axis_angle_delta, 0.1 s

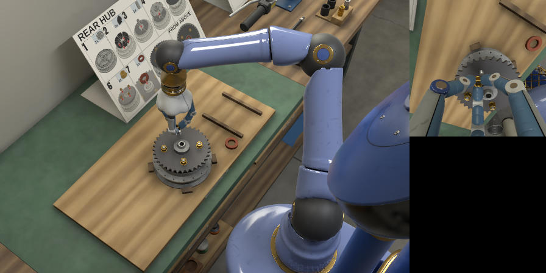R 494 -32 133, 0 0 -100, -100 1 0, 9, tips 0 -12 146, 12 7 146, -10 6 146. Camera -63 538 1157, 37 -46 -80, -77 -63 0

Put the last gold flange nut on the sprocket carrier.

position: -0.6 -0.6 -0.2; rotation: 0.00 0.00 1.00 10.0; gripper: 0.0; thumb: 0.0 0.6 -0.3; index: -0.9 -0.5 -0.5; middle: 0.9 -0.5 -0.5
